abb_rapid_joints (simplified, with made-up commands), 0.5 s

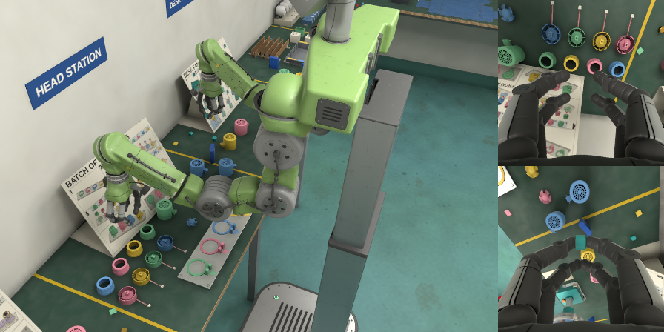R joints 11 -3 71 51 105 165 112, 523 -278 247, 0 0 -100, 95 -31 0, 8, tips 19 -12 146, 18 13 146, -18 5 146, -18 -6 146. L joints 11 -1 58 62 105 165 11, 521 281 215, 0 0 -100, -12 99 0, 30, tips 18 23 146, 18 -23 147, -18 -23 147, -18 23 146. Torso joints 778. Base. Camera -164 1007 1197, 29 -71 -64, -92 -40 3
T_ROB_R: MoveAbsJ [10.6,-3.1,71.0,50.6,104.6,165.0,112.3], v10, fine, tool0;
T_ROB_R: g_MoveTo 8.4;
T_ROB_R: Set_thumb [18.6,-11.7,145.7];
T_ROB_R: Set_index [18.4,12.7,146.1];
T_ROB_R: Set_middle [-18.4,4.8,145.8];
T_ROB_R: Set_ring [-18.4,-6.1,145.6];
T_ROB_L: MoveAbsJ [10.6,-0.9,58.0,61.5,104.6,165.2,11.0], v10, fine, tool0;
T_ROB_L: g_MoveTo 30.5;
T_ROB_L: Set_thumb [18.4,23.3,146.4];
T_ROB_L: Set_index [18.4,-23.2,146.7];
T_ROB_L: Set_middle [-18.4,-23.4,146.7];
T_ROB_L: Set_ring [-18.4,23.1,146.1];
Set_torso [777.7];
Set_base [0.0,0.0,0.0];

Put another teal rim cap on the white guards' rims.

T_ROB_R: MoveAbsJ [10.5,-2.7,70.6,50.5,104.7,164.9,112.5], v300, fine, tool0;
T_ROB_R: g_MoveTo 0.0;
T_ROB_R: Set_thumb [18.6,-1.1,141.0];
T_ROB_R: Set_index [18.4,-2.8,139.5];
T_ROB_R: Set_middle [-18.4,-9.4,138.8];
T_ROB_R: Set_ring [-18.4,8.1,138.7];
T_ROB_L: MoveAbsJ [10.6,-0.4,57.4,61.5,104.8,165.0,11.2], v400, fine, tool0;
T_ROB_L: Set_thumb [18.4,23.1,146.0];
T_ROB_L: Set_index [18.4,-23.5,146.0];
T_ROB_L: Set_middle [-18.4,-23.1,146.3];
T_ROB_L: Set_ring [-18.4,23.4,146.2];
Set_base [-99.0,-113.3,0.5];
